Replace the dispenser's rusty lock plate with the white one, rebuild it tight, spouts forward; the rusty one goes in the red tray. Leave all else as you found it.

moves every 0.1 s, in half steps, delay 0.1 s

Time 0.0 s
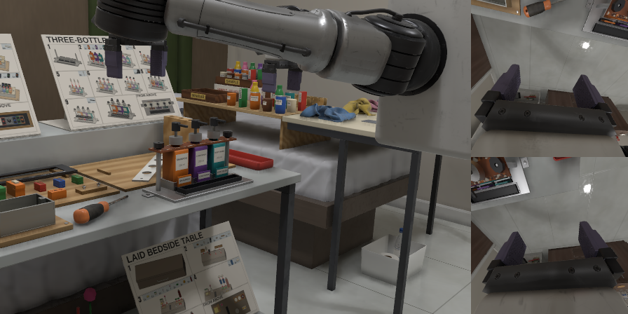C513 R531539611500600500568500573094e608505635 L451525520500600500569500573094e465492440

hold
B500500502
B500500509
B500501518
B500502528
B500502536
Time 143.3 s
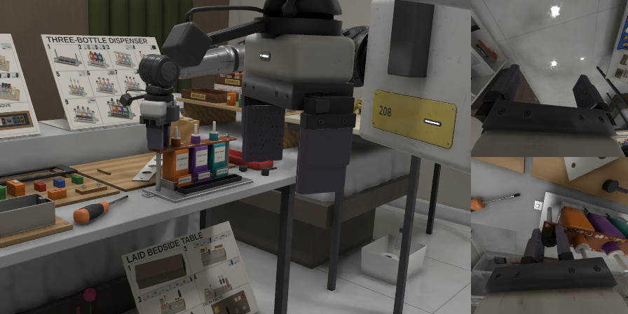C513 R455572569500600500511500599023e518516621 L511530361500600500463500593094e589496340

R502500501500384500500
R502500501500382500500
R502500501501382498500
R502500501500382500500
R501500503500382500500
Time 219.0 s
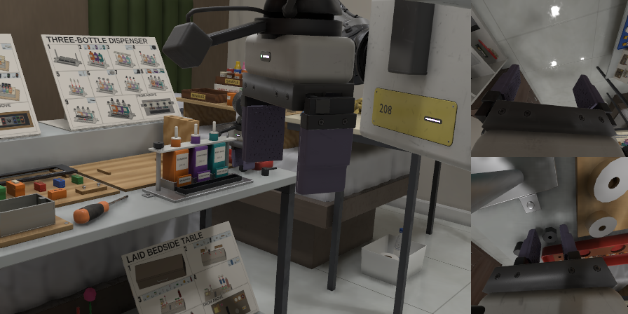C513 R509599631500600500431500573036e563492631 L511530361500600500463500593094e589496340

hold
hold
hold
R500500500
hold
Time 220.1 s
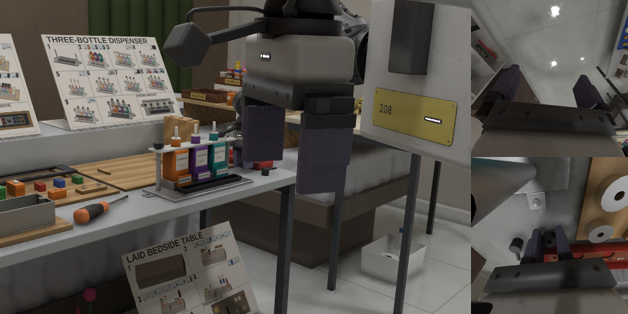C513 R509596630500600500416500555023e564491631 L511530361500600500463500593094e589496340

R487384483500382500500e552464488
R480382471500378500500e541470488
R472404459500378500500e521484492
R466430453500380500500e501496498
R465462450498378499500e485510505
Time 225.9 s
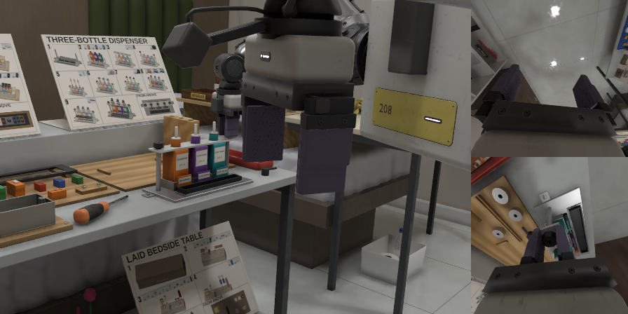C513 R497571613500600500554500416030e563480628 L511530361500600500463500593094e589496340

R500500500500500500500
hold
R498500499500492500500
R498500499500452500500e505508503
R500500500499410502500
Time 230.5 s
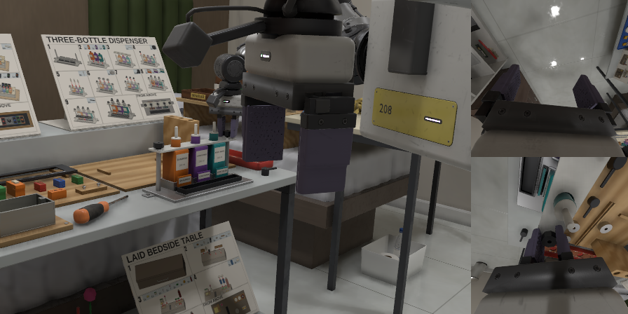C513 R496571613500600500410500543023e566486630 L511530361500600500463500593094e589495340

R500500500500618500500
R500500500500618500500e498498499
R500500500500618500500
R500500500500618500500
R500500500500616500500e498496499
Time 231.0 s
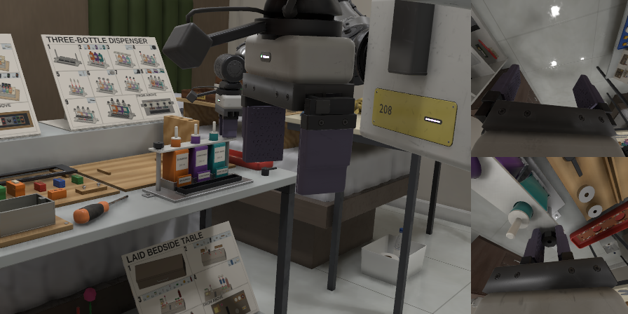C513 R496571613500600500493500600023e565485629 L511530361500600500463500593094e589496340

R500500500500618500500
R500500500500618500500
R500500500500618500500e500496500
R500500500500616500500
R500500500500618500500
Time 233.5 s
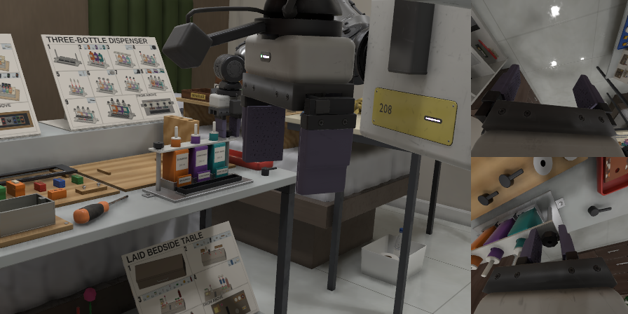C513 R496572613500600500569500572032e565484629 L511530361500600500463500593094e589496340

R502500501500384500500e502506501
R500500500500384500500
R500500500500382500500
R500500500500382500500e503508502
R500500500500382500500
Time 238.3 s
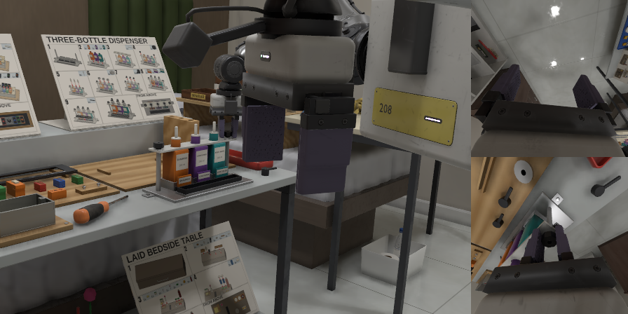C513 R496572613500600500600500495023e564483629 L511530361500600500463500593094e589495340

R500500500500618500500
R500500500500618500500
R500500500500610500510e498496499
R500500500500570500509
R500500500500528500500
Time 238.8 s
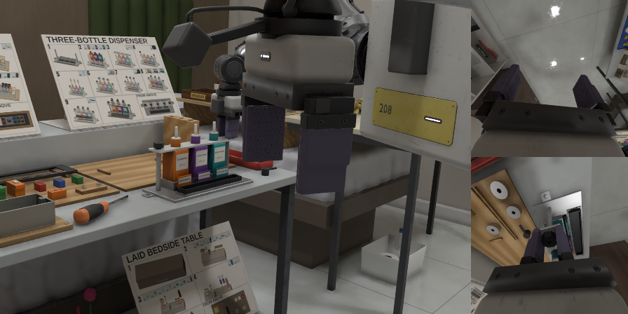C513 R496572613500600500556500417025e563481629 L511530361500600500463500593094e589495340

hold
R500500500500492500500
R500500500500452500500
R500500500500408500500
R500500500500384500500e503508502
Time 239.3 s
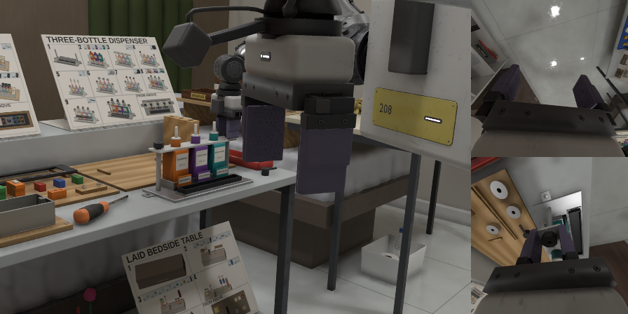C513 R496572613500600500578500438032e563481629 L511530361500600500463500593094e589495340

R500500500500380500500
R500500500500380500500
R500500500500382500500e503508502
R500500500500382500500
R500500500500382500500
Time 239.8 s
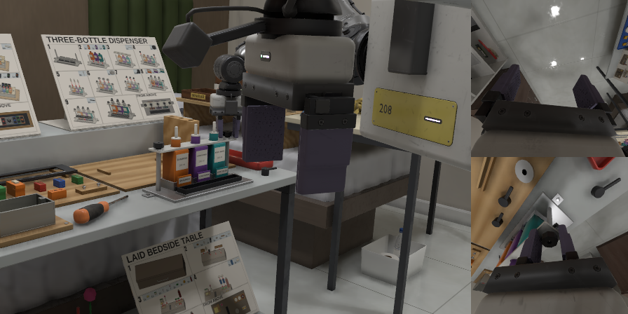C513 R496572613500600500592500538032e564483629 L511530361500600500463500593094e589496340

R500500500500380500500e505508503
R500500500500380500500
R500500500500380500500
R500500500500380500500e502506501
R499500502500382500500
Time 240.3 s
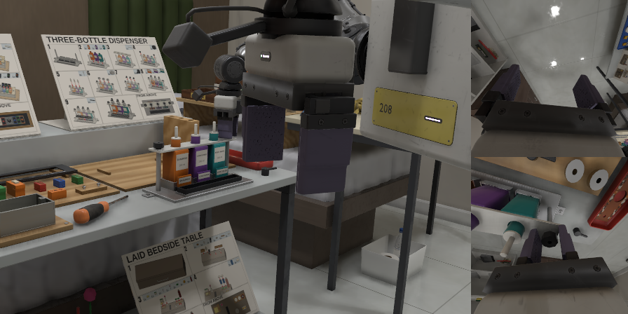C513 R496572613500600500510500599032e565485630 L511530361500600500463500593094e589495340

R500500500500382500500
R500500500500380500500e503506502
R500500500500380500500
R500500500500380500500
R502500501500382500500e506506501
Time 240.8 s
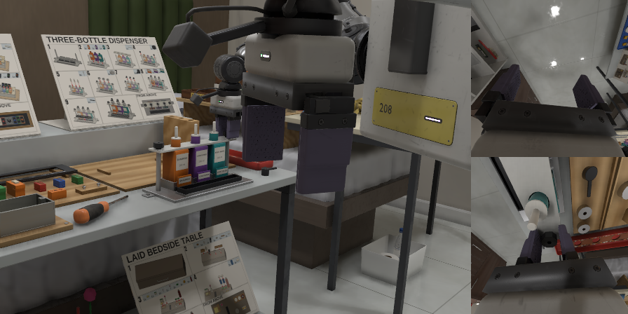C513 R496572613500600500424500565032e566486630 L511530361500600500463500593094e589495340

R500500500500382500500
R500500500500382500500
R500500500500382500500
R500500500500388500468e503508502
R500500500500428500500
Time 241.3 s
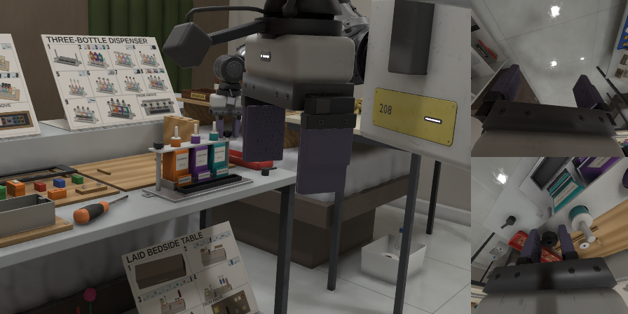C513 R496572613501600500410501457032e566487630 L511530361500600500463500593094e589496340

R500500500499472502500
hold
hold
hold
hold
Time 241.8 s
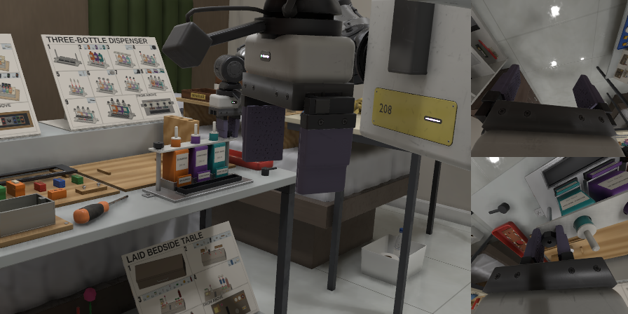C513 R496572613500600500416500446023e567488630 L511530361500600500463500593094e589495340

hold
R500500500500548500500
R500500500500594500500
R500500500500616500500e498496499
R500500500500620500500
R500500500500620500500
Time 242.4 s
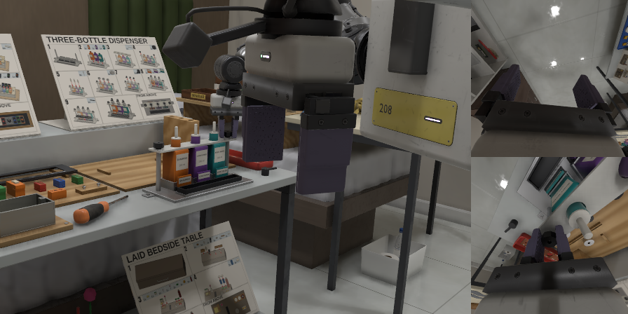C513 R496572613500600500400500507023e566487630 L511530361500600500463500593094e589496340

R500500500500620500500e498498499
R500500500500618500500
R500500500500618500500
R500500500500620500500
R500500500500620500500e500496500
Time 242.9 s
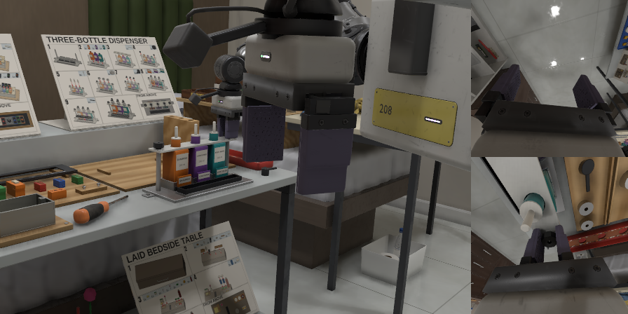C513 R497572613500600500458500591023e565485630 L511530361500600500463500593094e589496340

R500500500500620500500
R500500500500620500500
R500500500500618500500e498498499
R500500500500618500500
R499500502500620500500
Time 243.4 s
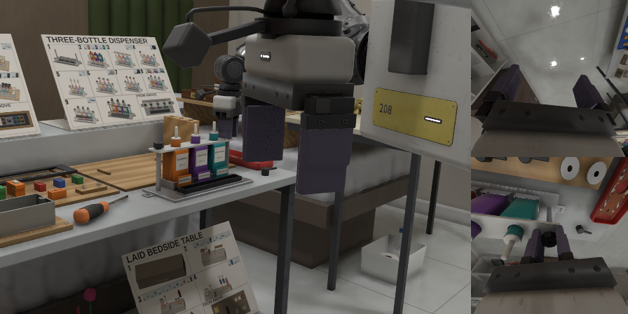C513 R497572613500600500551500586023e565484629 L511530361500600500463500593094e589496340

R499500502500620500500
R499500502500620500500e500498500
R499500502500620500500
R499500502500618500500
R499500502500618500500
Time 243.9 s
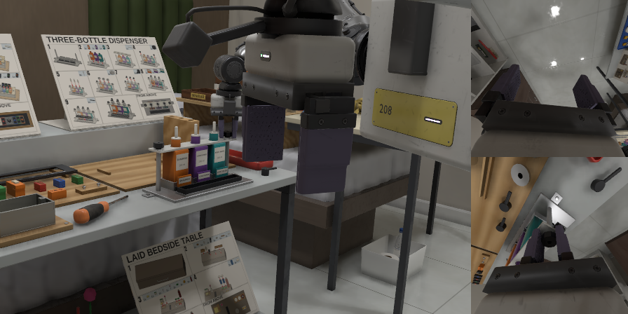C513 R496572613500600500599500486023e564483629 L511530361500600500463500593094e589496340

R500500500500620500500e498496499
R500500500500612500510
R500498500500572500509
hold
hold
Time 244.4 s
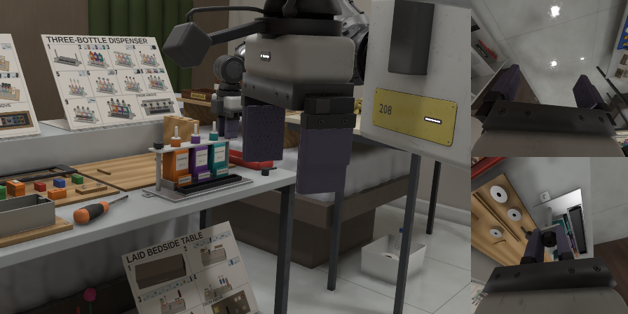C513 R496572613500600500554500416023e563481628 L511530361500600500463500593094e589496340

R500500500500500500500
hold
R500500500500492500500
R500500500500452500500
R500500500500408500500e505508503
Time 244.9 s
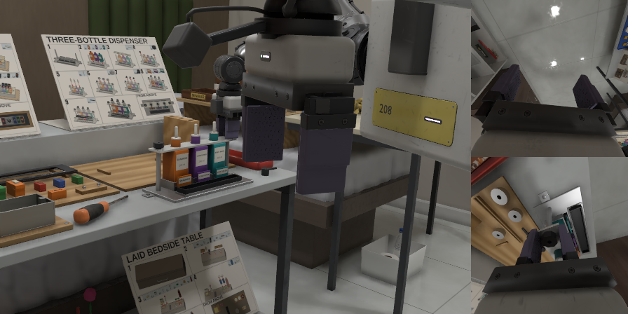C513 R496572613500600500559500419032e563481628 L511530361500600500463500593094e589496340

R500500500500386500500
R500500500500382500500
R500500500500382500500
R500500500500380500500e503508502
R500500500500380500500
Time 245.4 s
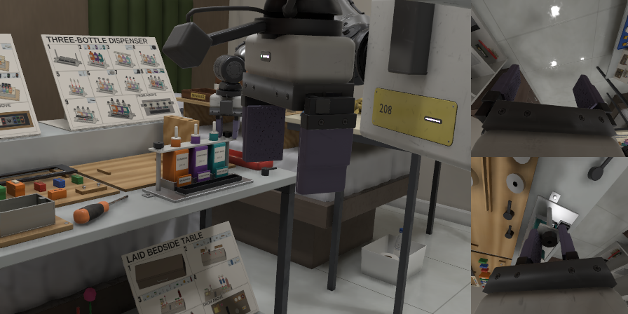C513 R496572613500600500600500507032e564483629 L511530361500600500463500593094e589496340

R500500500500380500500
R500500500500382500500e505508503
R500500500500382500500
R500500500500382500500
R502500501500380500500e504506500
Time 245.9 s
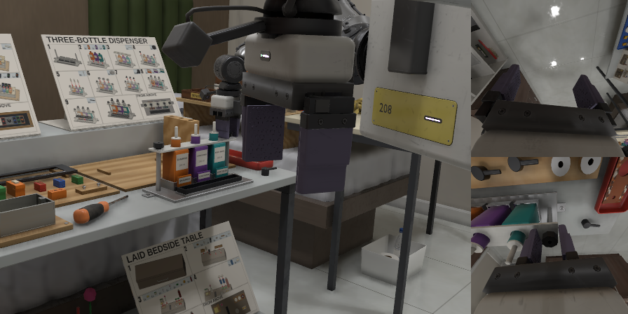C513 R496572613500600500541500591032e565484630 L511530361500600500463500593094e589495340

R500500500500380500500
R500500500500380500500
R500500500500382500500e503506502
R499500502500382500500
R500500500500382500500
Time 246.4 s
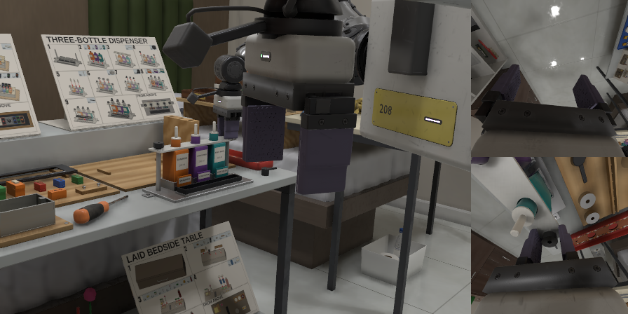C513 R496572613500600500440500580032e566486630 L511530361500600500463500593094e589496340

R500500500500380500500
R500500500500380500500e503506502
R500500500500382500500
R500500500500382500500
R500500500500388500468e502506501
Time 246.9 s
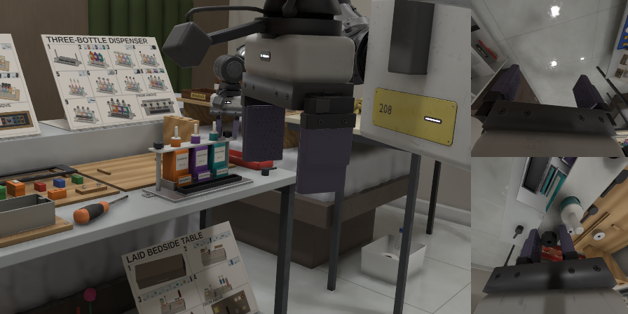C513 R496572613500600500401500486032e566487630 L511530361500600500463500593094e589496340

R500500500500428500500
R500500500499472502500
hold
hold
hold
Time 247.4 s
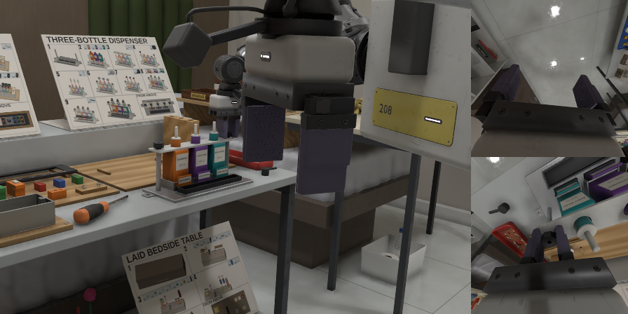C513 R496572613500600499416500445023e567488630 L511530361500600500463500593094e589496340

R500500500502508501500
R500500500502546501500
R500500500500586500500
R500500500500608500500e500498500
R500500500500612500500
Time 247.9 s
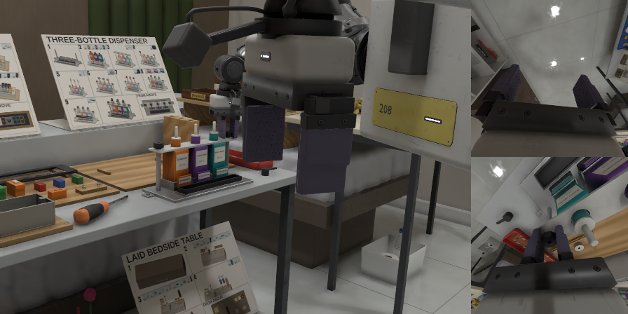C513 R496572613500600500401500483023e566487630 L511530361500600500463500593094e589496340

R500500500500612500500
R500500500500612500500e498498499
R500500500500614500500
R500500500500614500500
R500500500500612500500e498496499
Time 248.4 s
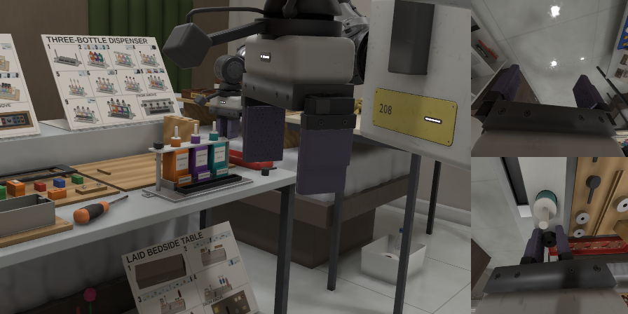C513 R496572613500600500434500575023e566486630 L511530361500600500463500593094e589496340

R500500500500612500500
R500500500500612500500
R500500500500612500500e500496500
R500500500500612500500
R500500500500612500500
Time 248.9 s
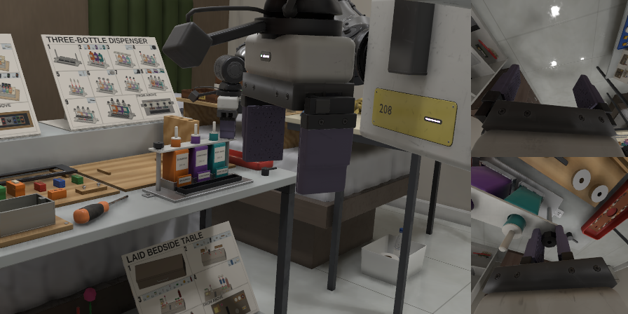C513 R496572613500600500528500596023e565485630 L511530361500600500463500593094e589495340

R500500500499614502500
R500500500499614502500e498500499
R500500500499612502500
R500500500499612502500
R500500500499612502500
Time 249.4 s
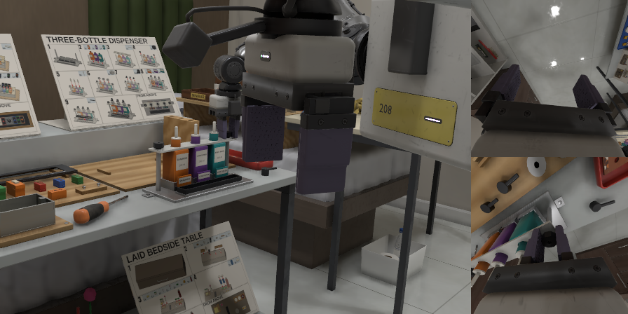C513 R496572613500600500596500527023e564483629 L511530361500600500463500593094e589495340

R500500500500608500500e500498500
R500500500500590500500
R500500500500568500500
R500500500500558500500
R500500500500552500500
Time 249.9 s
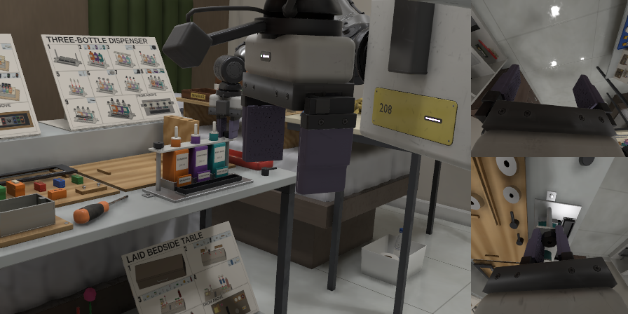C513 R496572613500600500587500451023e563482629 L511530361500600500463500593094e589495340

R500500500500534500500
hold
R500500500500506500500
hold
R500500500500504500510
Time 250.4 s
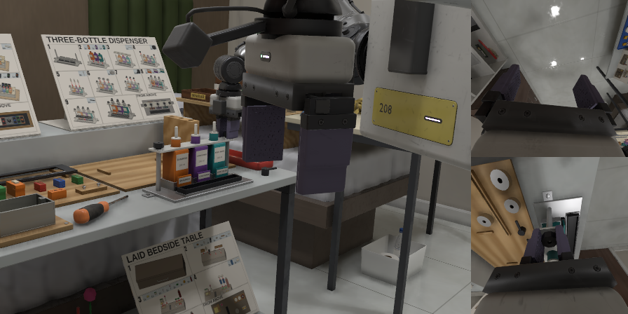C513 R496572613500600500576500435023e563482629 L511530361500600500463500593094e589495340

hold
hold
hold
hold
hold
R500498500
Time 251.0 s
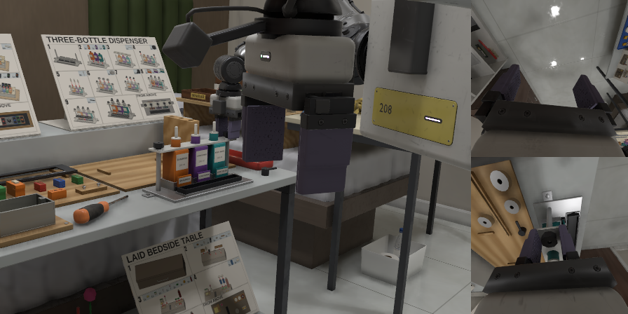C513 R496572613500600500575500434033e563482629 L511530361500600500463500593094e589495340

R500488500
R500476500500494500500
R499464502500468500500e520496498
R499460502500436500511e522500499
R497472505500408500500e516504501
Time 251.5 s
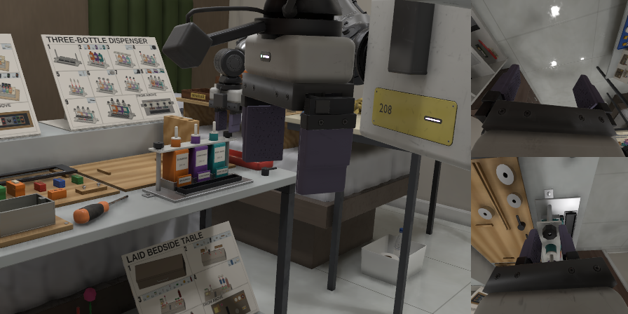C513 R496567613500600500584500446033e565481628 L511530361500600500463500593094e589496340

R493490507500392500500e505510503
R485500512500386500500e492516505
R479500518500384500500e491518506
R471500524500384500500e484520507
R466500531500384500500e480522506
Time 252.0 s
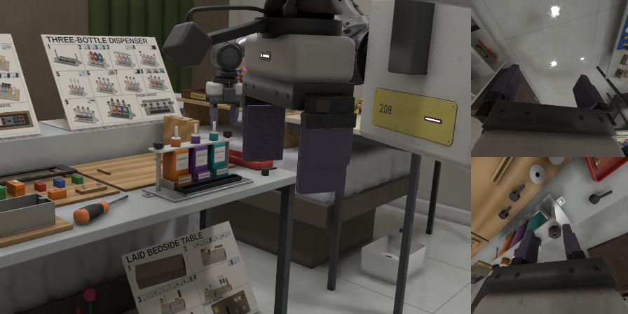C513 R492564617500600500587500549044e566485629 L511530361500600500463500593094e589496340

R459500536500382500500e472526506
R453500541500382500500e470528507
R448500545500384500500e464530505
R446500549502384501500e462532504
R446500549502384501500
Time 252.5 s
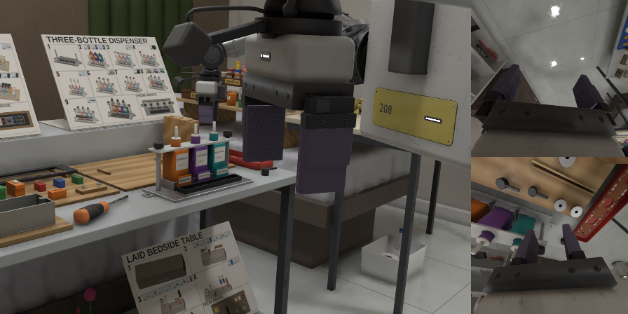C513 R480564628500600500501500600044e557492631 L511530361500600500463500593094e589496340

R447500547502382501500
R451500545500382500500
R453500541500382500500
R462500535502384501500
R468500529502384501500
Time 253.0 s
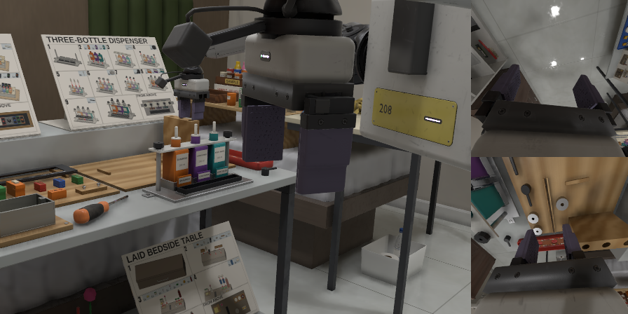C513 R468564638501600499419501559044e548498631 L511530361500600500463500593094e589496340

R475500522502384501500
R480502516500382500500
R489508510500382500500
R494522506500386500500e491514499
R498554503502404501500
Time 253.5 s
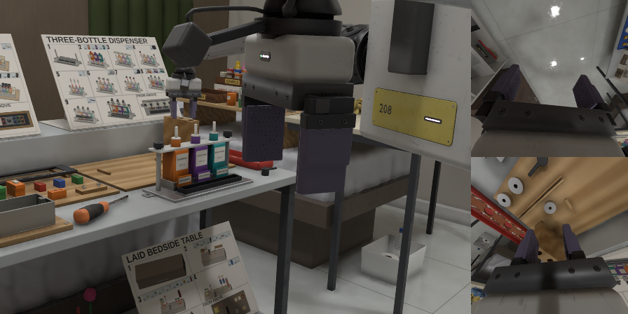C513 R463566643501600500413500451044e541502630 L511530361500600500463500593094e589496340

R499584502501428503500
R500600500500460500500
R501598498
R500570500
R500540500
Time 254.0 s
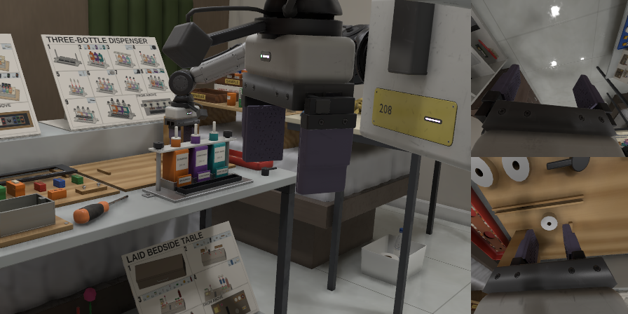C513 R463588643501600500435500424044e535507628 L511530361500600500463500593094e589496340

R501516503
R500506500
hold
hold
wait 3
R500506500
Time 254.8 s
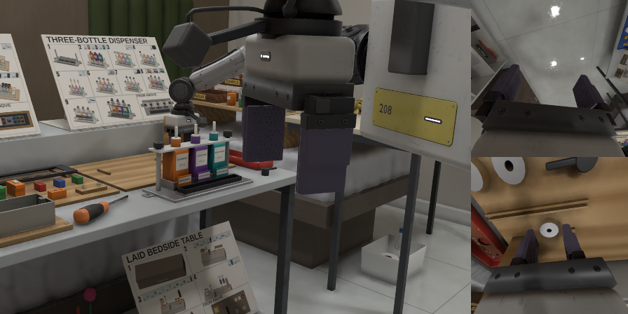C513 R463591643500600500434500425044e534508628 L511530361500600500463500593094e589496340

R500514500
R500526500
R500534500
R500532500
R500520500500500500460
